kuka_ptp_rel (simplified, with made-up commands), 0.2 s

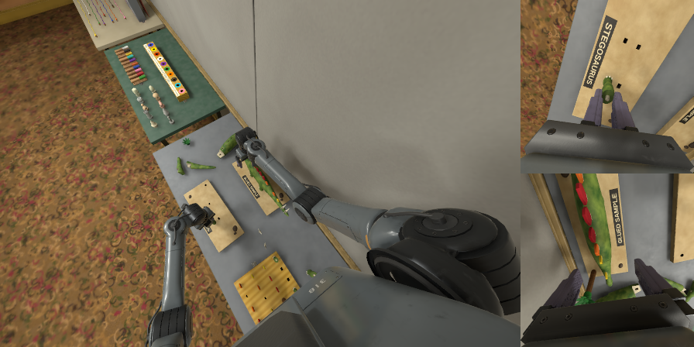R joints 24 -2 -5 65 5 -89 1, 563 -200 185, 0 0 -100, 0 100 0, 94. L joints 15 9 -26 69 -54 -72 -89, 429 128 97, 0 0 -100, 26 -97 0, 20. Torso joints 706. Base. Camera 206 -31 994, 30 -20 -93, -56 -83 0

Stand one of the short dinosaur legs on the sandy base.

R: PTP_REL {A1 0.03, A2 0.01, A3 0.01, A4 -0.05, A5 -0.01, A6 0.03, A7 -0.01}
L: PTP_REL {A1 -0.02, A2 -0.22, A3 0.54, A4 0.28, A5 -0.61, A6 -0.50, A7 0.19}
